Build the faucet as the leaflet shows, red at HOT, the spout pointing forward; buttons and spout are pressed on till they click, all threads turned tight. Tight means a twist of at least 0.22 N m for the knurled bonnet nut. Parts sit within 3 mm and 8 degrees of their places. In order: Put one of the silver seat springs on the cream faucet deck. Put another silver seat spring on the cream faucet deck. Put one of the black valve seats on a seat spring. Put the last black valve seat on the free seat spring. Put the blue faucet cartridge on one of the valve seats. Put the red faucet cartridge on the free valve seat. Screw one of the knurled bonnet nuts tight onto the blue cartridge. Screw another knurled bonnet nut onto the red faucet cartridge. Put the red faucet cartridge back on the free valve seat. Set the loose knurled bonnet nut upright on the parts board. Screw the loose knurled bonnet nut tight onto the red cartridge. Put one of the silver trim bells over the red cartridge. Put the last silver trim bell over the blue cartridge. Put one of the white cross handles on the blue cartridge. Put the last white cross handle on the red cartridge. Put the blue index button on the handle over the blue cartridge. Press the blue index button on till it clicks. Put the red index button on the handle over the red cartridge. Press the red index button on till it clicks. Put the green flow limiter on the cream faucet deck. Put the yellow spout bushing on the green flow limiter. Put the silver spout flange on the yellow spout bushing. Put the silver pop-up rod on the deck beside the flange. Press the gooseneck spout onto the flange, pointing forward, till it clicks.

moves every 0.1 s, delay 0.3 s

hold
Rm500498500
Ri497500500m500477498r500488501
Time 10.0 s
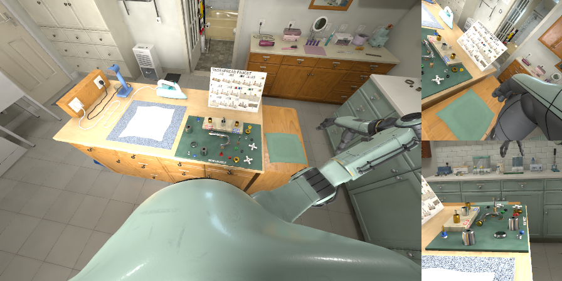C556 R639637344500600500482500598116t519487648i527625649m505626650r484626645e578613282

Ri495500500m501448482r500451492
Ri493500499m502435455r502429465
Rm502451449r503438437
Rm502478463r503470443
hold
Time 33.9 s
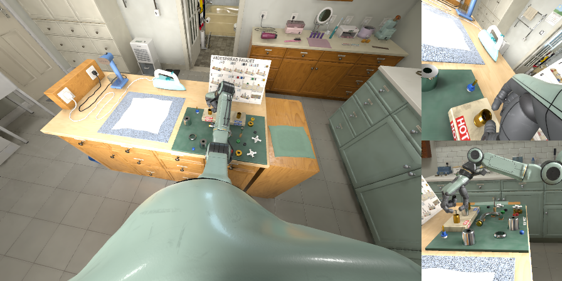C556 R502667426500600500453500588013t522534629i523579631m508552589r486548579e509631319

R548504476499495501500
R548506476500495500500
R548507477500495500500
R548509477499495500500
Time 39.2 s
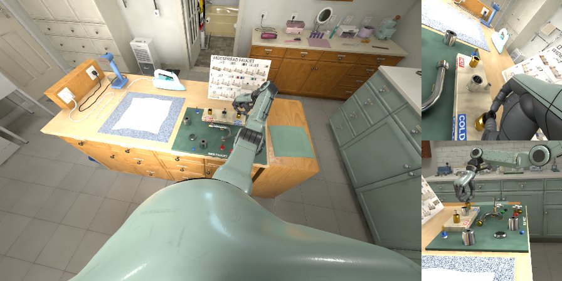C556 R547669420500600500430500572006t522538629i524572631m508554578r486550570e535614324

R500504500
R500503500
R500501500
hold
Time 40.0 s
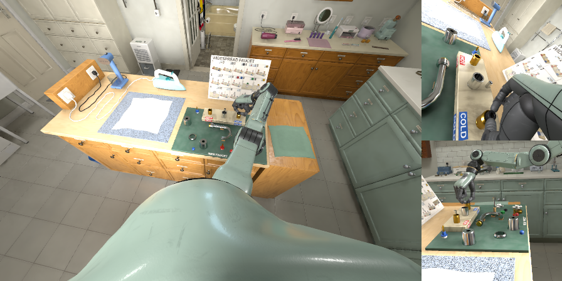C556 R547671420500600500430500572006t522538629i524572631m508554578r486550570e535613324

hold
R500501500t500499500i500502501
R500500500t500498500
R500499500i499503501
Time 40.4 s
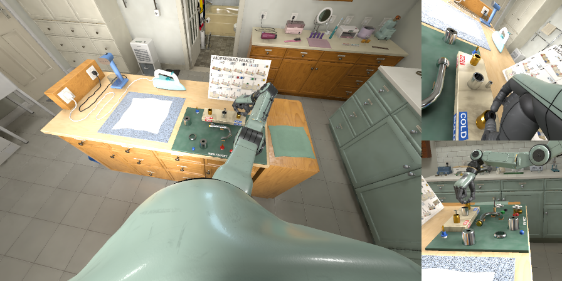C556 R547672420500600500430500572008t522537629i524572630m508554578r486550570e535613325

R499499500
R499499500
Rt500501500i500501500
Rt500502500i500501500m500499505r500499504
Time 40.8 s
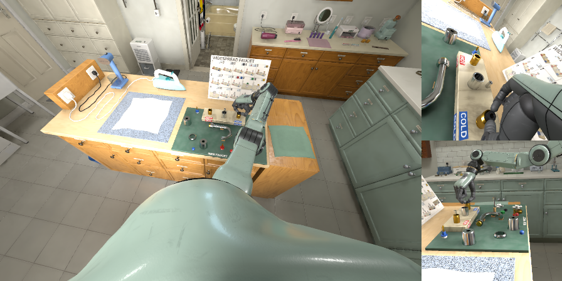C556 R547671420500600500430500572011t522535629i524575631m508554578r486550570e535614324

Rm500499508r500499506
R500498500t500499500i499502500m500499509r500498507
R501492498500503500500t500498500i499503500m500500507r500499506
R501486495500506500500
R501484488500509500500r500500503
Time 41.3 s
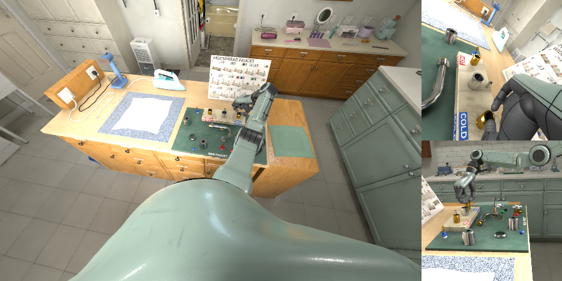C556 R547671420500600500430500572009t522536629i524576631m508552583r486549574e535614324

R501484483500511500500m500500501
R502486479499512500500
R503488475499512500500
R503490472500513500500
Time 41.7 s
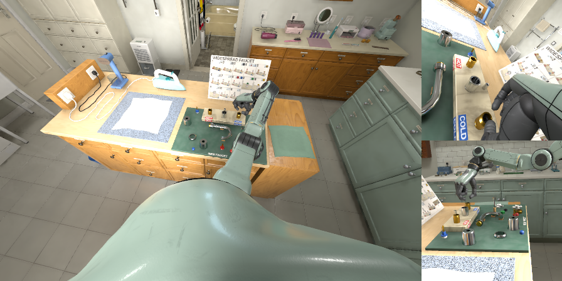C556 R548665417500600501438500579013t522534629i523579631m508552589r486548579e533624318

R503492467500515500500
R504494463499517501500
R504497462499517501500
R504499461499517500500
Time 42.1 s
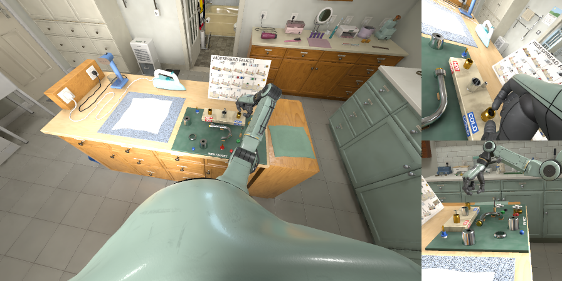C556 R549660405501600501455499589013t522534629i523579631m508552589r486548580e529636307

R504503461499517500500
R504506462499517500500
R504510464499517500500
R504515465499517500500
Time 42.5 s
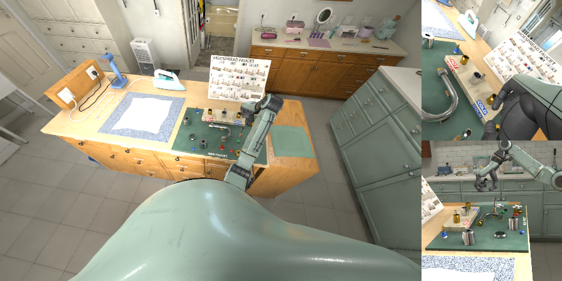C556 R550658388500600501480499598013t522534629i523579631m508552589r486548580e525648294

R504524470499516500500
R503532477499515500500
R501537487499510500500
R500537496499504500500
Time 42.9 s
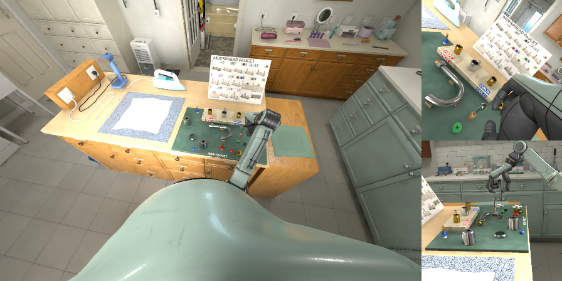C556 R552664373500600501506499600013t522534629i523579631m508552589r486548580e518656279

R500530500
R500520500
R500511500
R500505500
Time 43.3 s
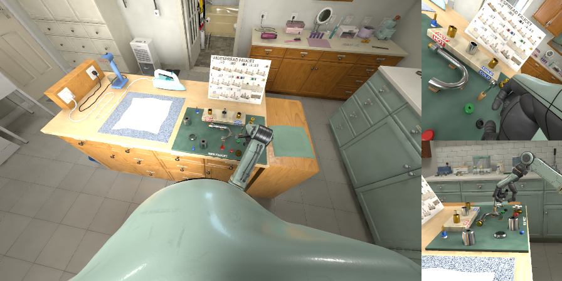C556 R553679368500600500518500598013t522534629i523579631m508552589r486548580e513660271

hold
hold
hold
R500507500
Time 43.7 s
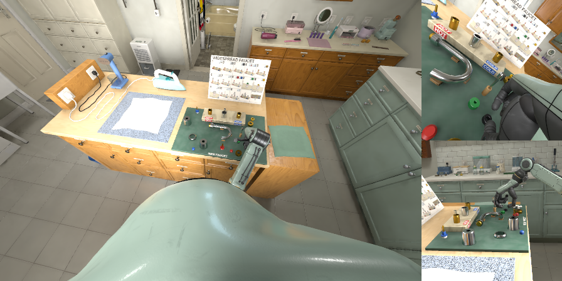C556 R553684368500600500518500598013t522534629i523579631m508552589r486548580e512661270

R500513500
R500510500
hold
hold
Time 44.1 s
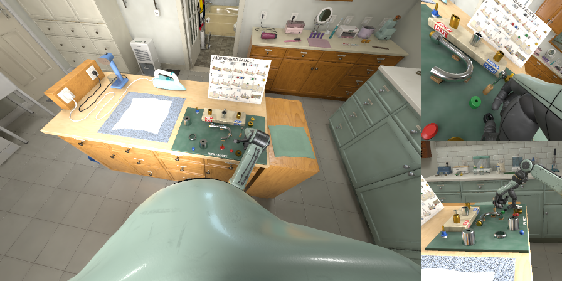C556 R553686368500600500518500598013t522534629i523579631m508552589r486548580e511661269

hold
Rt500503500i500496500
Rt501505500i501494500
Rt500505500
Ri501494499
Rt500497500i500499499
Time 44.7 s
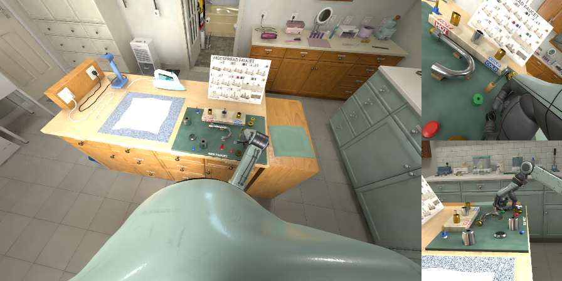C556 R553687368500600500518500598011t522535629i523577631m508552589r486548580e511661269

Rt500499499i500497498m500500499r500500498
Rt501501498m500500496r500500496
Rt501503498i501497499
R500494500t501503499m500500496r500500496
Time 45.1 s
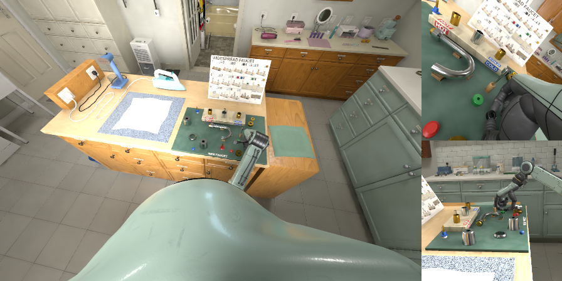C556 R553687368500600500518500598007t522537629i524573631m508552589r486548580e511661269

R500484500i500497499m500500496r500500497
R500471500t500503499m500500496r500500497
R500459500m500500496r500501497
R495455506i500497500m500500496r500501497
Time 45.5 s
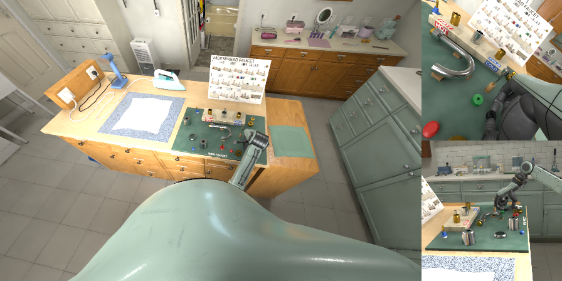C556 R553685368500600500518500598006t523537628i525572630m508552585r486548575e512661269

R486459515r500501497
R476468526t501503499m500501498r500501498
R468479535
R464489539t501504499i501496498r500501499
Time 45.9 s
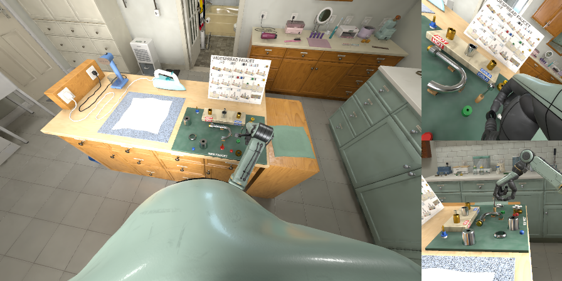C556 R551668370500600500518500598005t522538628i524572631m508553579r486549571e515657278

R463495540
R463498541
R463500541
R463503541
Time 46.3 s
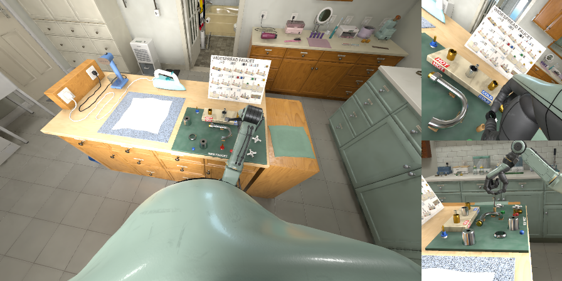C556 R537660385500600499518501598006t523538628i524571631m508553578r486550569e512653291

R463506540
R463508540
R463509540
R465510539
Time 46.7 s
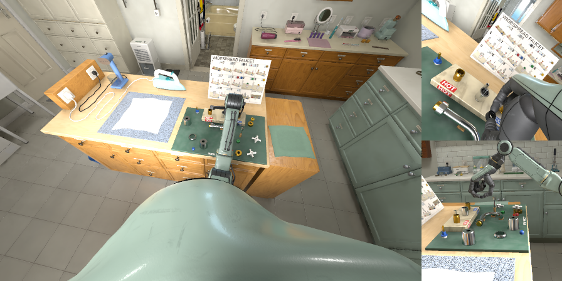C556 R521661403500600499518501598006t523538628i524571631m508553578r486551569e506647302

R468511535
R475511528
R484510519
R492508510
